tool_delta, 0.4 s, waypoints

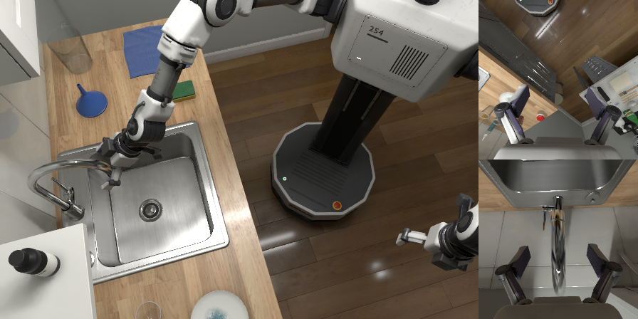R -358 866 343, -68 71 -19, 27 0 -96, 96. L 406 794 117, 0 100 0, 87 0 -49, 96. Camera 1136, 0 92 39, 100 0 0

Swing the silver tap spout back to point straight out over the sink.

R501500422500500500500 L501500500500500500500
